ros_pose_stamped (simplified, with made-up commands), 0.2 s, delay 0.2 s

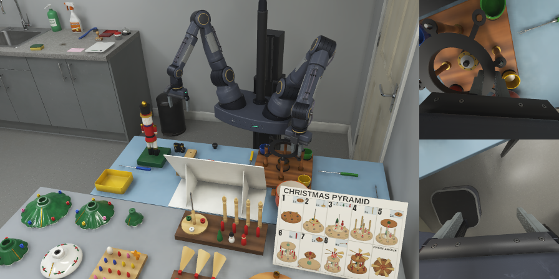R 271 -379 891, 0 0 -100, 0 -100 0, 110. L 397 366 891, -1 -1 -100, 13 99 -1, 20. Base. Camera 1690 723 1902, -69 -44 -58, -50 86 -6
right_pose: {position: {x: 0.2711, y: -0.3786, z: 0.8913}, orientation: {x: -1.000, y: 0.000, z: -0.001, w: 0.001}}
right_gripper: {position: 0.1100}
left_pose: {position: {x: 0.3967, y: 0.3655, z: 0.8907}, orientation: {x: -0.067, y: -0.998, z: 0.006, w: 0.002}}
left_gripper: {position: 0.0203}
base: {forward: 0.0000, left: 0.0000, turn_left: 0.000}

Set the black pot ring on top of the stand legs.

right_pose: {position: {x: 0.2711, y: -0.3787, z: 0.8912}, orientation: {x: -1.000, y: 0.000, z: -0.001, w: 0.002}}
left_pose: {position: {x: 0.3971, y: 0.3653, z: 0.8897}, orientation: {x: -0.067, y: -0.998, z: 0.007, w: 0.002}}
left_gripper: {position: 0.0373}
base: {forward: -0.0001, left: 0.0001, turn_left: 0.000}
